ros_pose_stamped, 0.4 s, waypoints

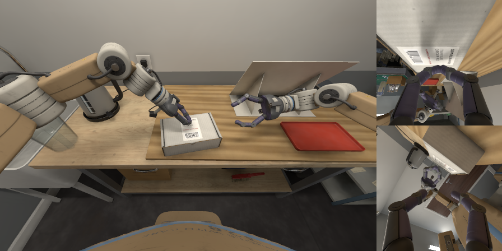R 443 -181 167, -7 98 -19, -83 -16 -53, 49, tips 0 -33 146, 0 33 147. L 457 -4 115, 11 -59 -80, 98 18 0, 0, tips 0 7 142, 0 -3 143. Base. Head 0 48. Camera 100 -2 483, 66 0 -75, 0 -100 0
right_pose: {position: {x: 0.4431, y: -0.1811, z: 0.1668}, orientation: {x: -0.690, y: 0.345, z: 0.324, w: 0.549}}
right_gripper: {position: 0.0493}
right_thumb: {thumb_x: 0.0000, thumb_y: -0.0332, thumb_z: 0.1459}
right_index: {index_x: 0.0000, index_y: 0.0326, index_z: 0.1468}
left_pose: {position: {x: 0.4572, y: -0.0042, z: 0.1151}, orientation: {x: 0.606, y: 0.729, z: -0.203, w: 0.246}}
left_gripper: {position: 0.0000}
left_thumb: {thumb_x: 0.0000, thumb_y: 0.0074, thumb_z: 0.1417}
left_index: {index_x: 0.0000, index_y: -0.0029, index_z: 0.1435}
base: {forward: 0.0000, left: 0.0000, turn_left: 0.000}
head: {pan: 0.002, tilt: 0.839}

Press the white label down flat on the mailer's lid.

right_pose: {position: {x: 0.4430, y: -0.1819, z: 0.1675}, orientation: {x: -0.690, y: 0.345, z: 0.324, w: 0.548}}
right_gripper: {position: 0.0497}
right_thumb: {thumb_x: 0.0000, thumb_y: -0.0333, thumb_z: 0.1458}
right_index: {index_x: 0.0000, index_y: 0.0331, index_z: 0.1464}
left_pose: {position: {x: 0.4574, y: -0.0037, z: 0.1148}, orientation: {x: 0.605, y: 0.731, z: -0.202, w: 0.242}}
left_gripper: {position: 0.0030}
left_thumb: {thumb_x: 0.0000, thumb_y: 0.0125, thumb_z: 0.1437}
left_index: {index_x: 0.0000, index_y: -0.0071, index_z: 0.1456}
base: {forward: 0.0000, left: 0.0003, turn_left: 0.000}
head: {pan: 0.003, tilt: 0.837}
